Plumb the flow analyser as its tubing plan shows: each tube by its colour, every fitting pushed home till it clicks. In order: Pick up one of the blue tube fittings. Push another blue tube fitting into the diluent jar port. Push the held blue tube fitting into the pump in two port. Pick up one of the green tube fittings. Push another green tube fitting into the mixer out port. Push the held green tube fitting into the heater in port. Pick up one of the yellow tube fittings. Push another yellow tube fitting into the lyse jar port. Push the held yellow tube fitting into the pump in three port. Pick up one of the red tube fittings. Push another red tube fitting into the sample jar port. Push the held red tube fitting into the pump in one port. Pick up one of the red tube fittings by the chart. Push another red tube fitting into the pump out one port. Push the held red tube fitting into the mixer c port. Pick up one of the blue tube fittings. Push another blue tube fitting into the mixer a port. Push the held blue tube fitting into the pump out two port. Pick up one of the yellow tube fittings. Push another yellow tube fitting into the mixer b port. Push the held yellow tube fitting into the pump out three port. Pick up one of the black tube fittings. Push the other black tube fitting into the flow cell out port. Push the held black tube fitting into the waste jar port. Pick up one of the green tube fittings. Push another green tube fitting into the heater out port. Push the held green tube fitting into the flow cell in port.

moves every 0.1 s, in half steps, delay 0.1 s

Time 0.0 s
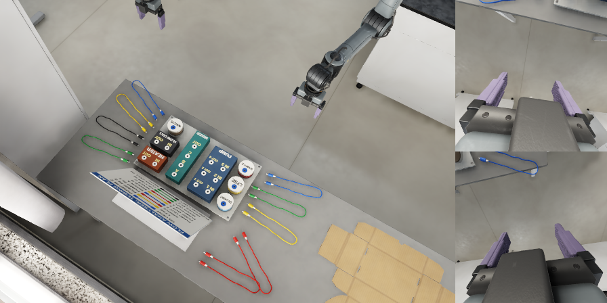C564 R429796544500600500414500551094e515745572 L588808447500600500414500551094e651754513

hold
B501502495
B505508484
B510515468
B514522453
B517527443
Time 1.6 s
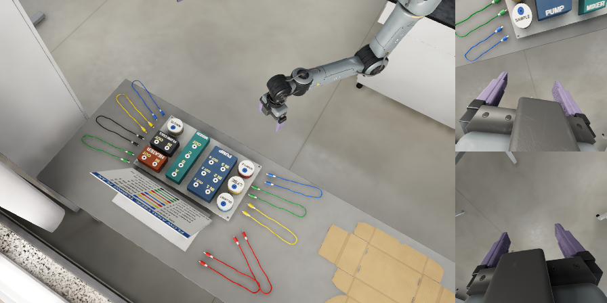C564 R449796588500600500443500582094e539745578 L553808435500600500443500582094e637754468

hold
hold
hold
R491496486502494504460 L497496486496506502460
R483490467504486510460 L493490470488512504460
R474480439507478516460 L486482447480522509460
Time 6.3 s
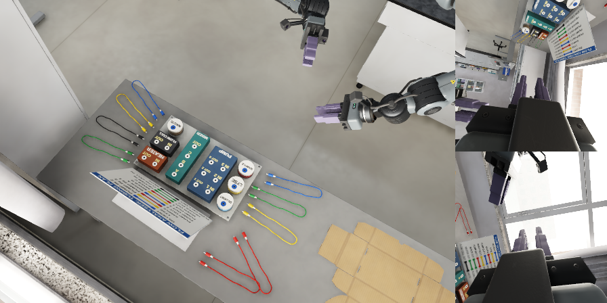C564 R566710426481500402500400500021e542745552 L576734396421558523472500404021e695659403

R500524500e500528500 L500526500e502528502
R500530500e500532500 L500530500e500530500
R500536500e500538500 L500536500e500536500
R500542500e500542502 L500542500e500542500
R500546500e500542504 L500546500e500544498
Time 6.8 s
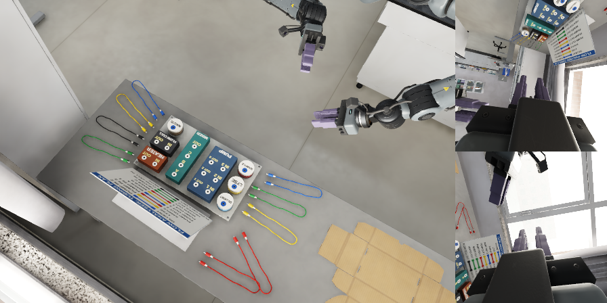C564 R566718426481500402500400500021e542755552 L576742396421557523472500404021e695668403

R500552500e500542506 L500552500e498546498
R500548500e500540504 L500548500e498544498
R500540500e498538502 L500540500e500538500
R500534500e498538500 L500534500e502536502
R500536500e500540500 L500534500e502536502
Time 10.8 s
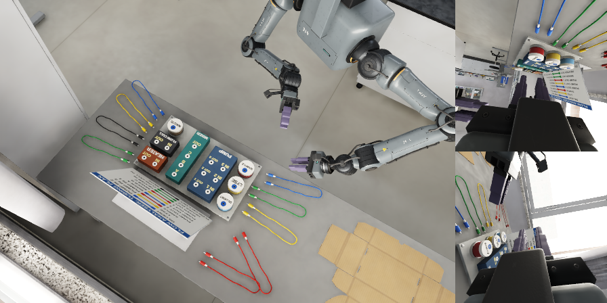C564 R566807426481500402500400500021e542843552 L576831396421557523472500404021e695756403

R500512500e500512500 L500512500e500512500
hold
hold
hold
hold
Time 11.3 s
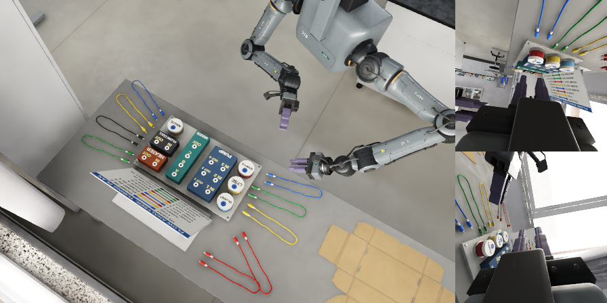C564 R566808426481500402500400500021e542844552 L576833396421557523472500404021e695757403

R500504500 L500504500
R500514500e500514500 L500514500e500514500
R500528500e500530500 L500528500e500528500
R500540500e500540500 L500540500e500540500
R500548500e500542504 L500550500e500546498
R500550500e500542504 L500550500e498546498
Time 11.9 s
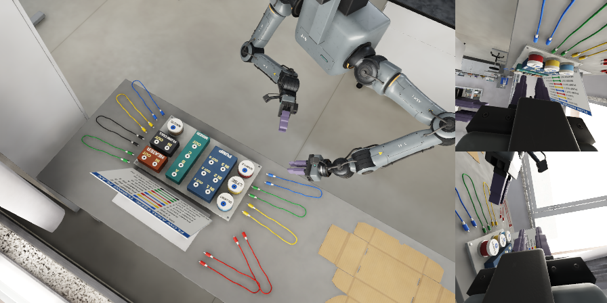C564 R566816426481500402500400500021e542852553 L576840396421557523472500404021e695766403

R500546500e500542502 L500544500e500542500
R500544500e500542502 L500542500e500542500
R500540500e500540500 L500540500e500540500
R500538500e500540500 L500538500e500538500
R500538500e500540500 L500540500e500540500
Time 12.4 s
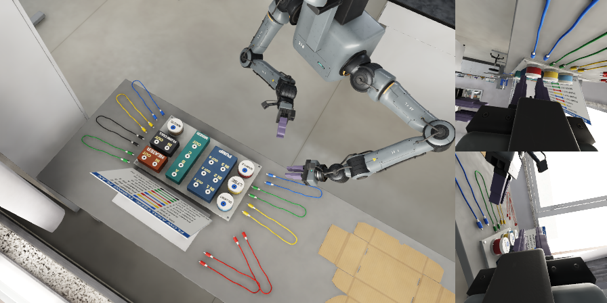C564 R566828426481500402500400500021e542864553 L576852396421557523472500404021e695777403

R500540500e500540500 L500540500e500540500
R500534500e500540498 L500534500e502536502
R500520500e498532494 L500520500e502526504
hold
hold
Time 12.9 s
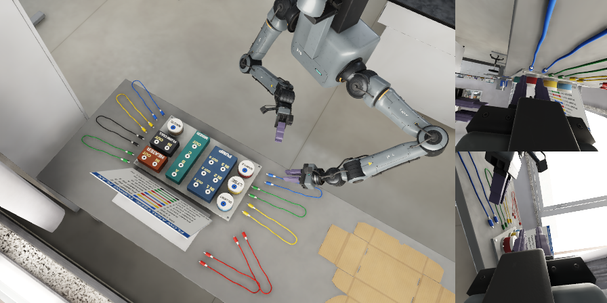C564 R566836426481500402500400500021e542872552 L576860396421557523472500404021e695785404

hold
R500504500
hold
L496504502
L486506505
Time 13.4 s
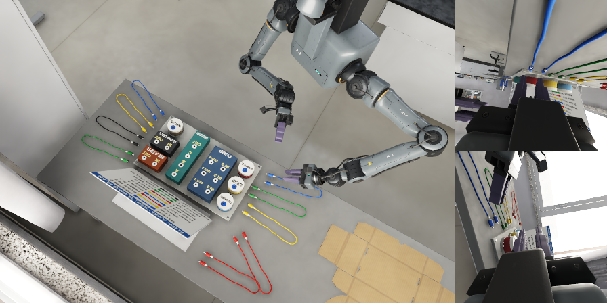C564 R566836426481500402500400500021e542872552 L576860396421557523472500404021e695785403

L474510507
L458516512500498500500
L453520516500496500500
L455522516
L464524511
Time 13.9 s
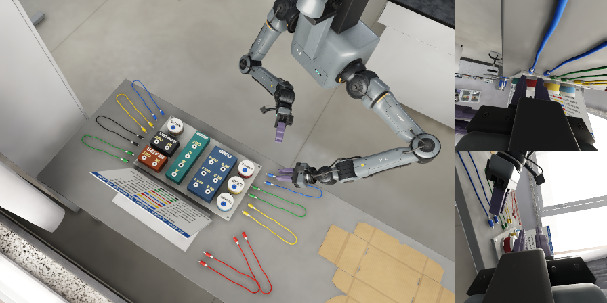C564 R566836426481500402500400500021e542872552 L566864399421557522473500404021e690799399

L480524507
L492520502
L498512500
L500506500
hold
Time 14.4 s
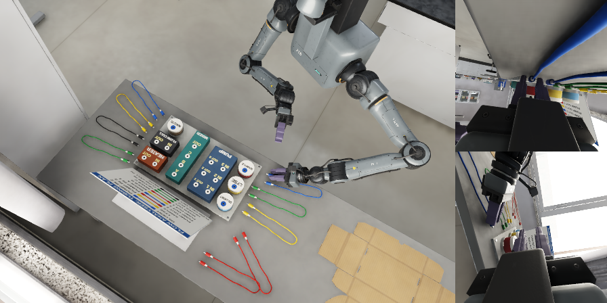C564 R566836426481500402500400500021e542872552 L562869400421557522474500404021e688805398

L498502500
L498502500500500500480
hold
hold
R500500500
L500500500
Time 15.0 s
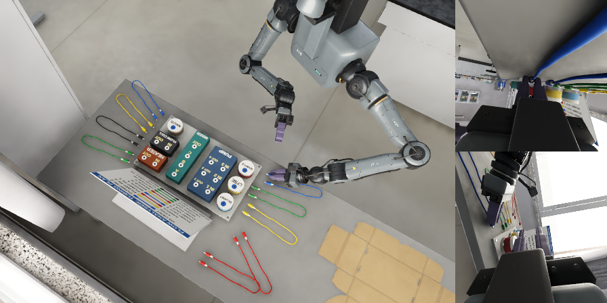C564 R566836426481500402500400500021e542872552 L562869400421557522474500404012e688805398

L500490500
L500474500500498500500
R500500494 L504450502
R497500486 L508430506500496500500
R495500476 L514418509500496500500
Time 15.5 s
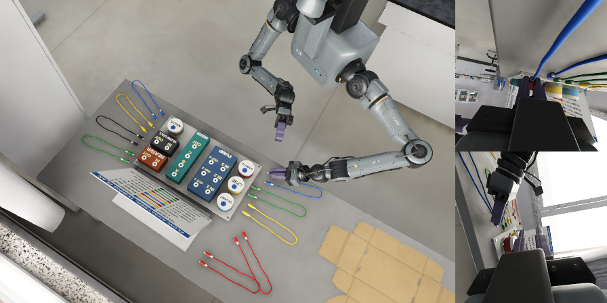C564 R566836425481500402500400500021e542872551 L563861401421557520475500403011e690798399

R495500466 L521414515500494500500
R495500462 L523416517500494500500
R493500462 L525422517500494500500
R493500470 L519438515500496502500
R497500480 L512458512
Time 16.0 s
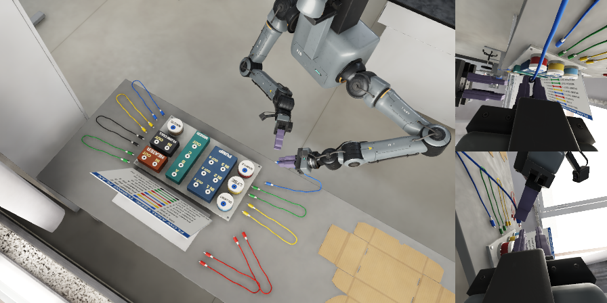C564 R565836416481500402500400500021e542870544 L569839405420558515481500402011e698779407

R498502492 L504478506
R500500498 L500494502500500500500
hold
hold
R500500500
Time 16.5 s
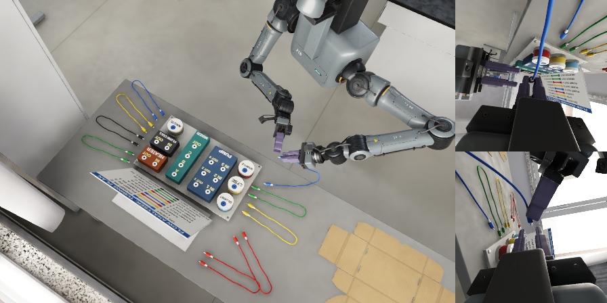C564 R564836414481500402500400500021e543869544 L569835406419557515481500402011e699778408

hold
R498500492
R493500482
R491498472
R491498466
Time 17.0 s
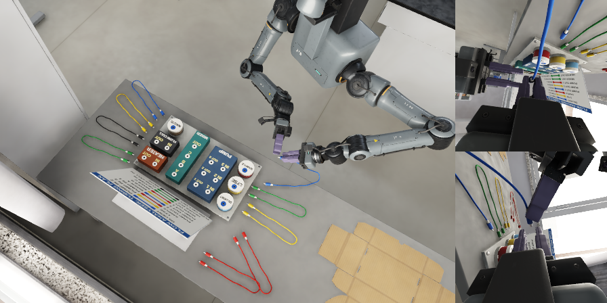C564 R563836410481500402500400500021e543868541 L569835406419557515481500402011e699778408

R493500470
R495500480
hold
R500500498
R500500500500500500480
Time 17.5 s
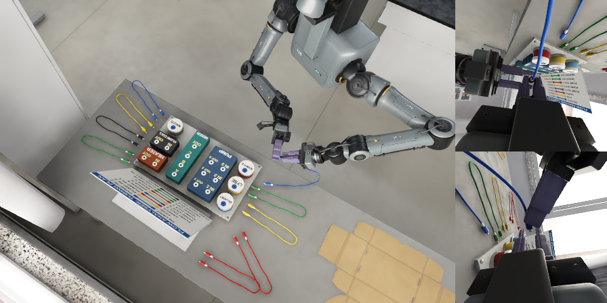C564 R562836406481500402500400500021e543867538 L569835406419557515481500402011e699778408

hold
hold
hold
hold
hold
hold
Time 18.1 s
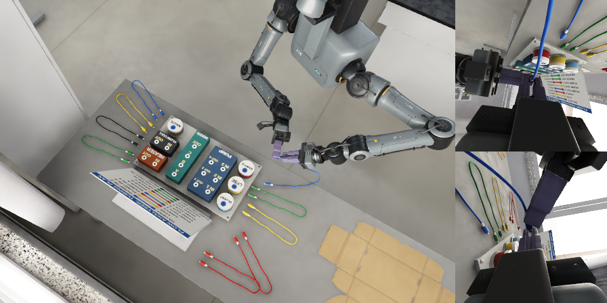C564 R562836406481500402500400500004e543867538 L569835406419557515481500402011e699778408

hold
L500500500500498500510
hold
L500500500500500500500
hold
hold
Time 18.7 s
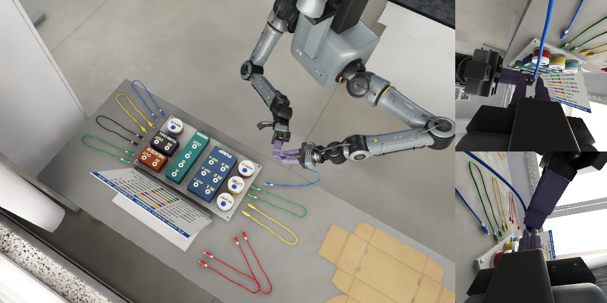C564 R562836406481500402500400500004e543867538 L569835406419557515482500402021e699778408

hold
L504496500
L512490498
R502500502 L520488491
R502500510 L525490479
R503500516 L521500465500498500500
